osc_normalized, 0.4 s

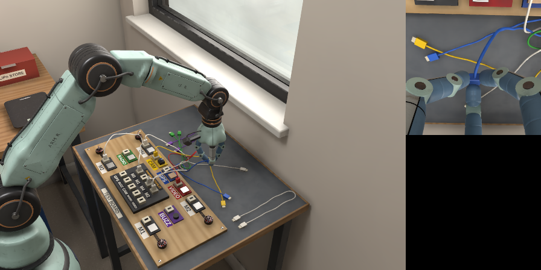R 493 -222 115, 0 0 -100, 77 64 0, 10, tips 0 -13 146, 14 8 146, -9 5 146. Base. Camera -279 -744 934, 64 46 -61, 58 -81 0

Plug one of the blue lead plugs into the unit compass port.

[-0.052, 0.265, 0.059, 0.003, -0.005, 0.671, 1.00, 0.000, 0.000, 0.000, 0.000, 0.000, 0.000, 0.007, -0.003, -0.002, 0.000, 0.000, 0.000]
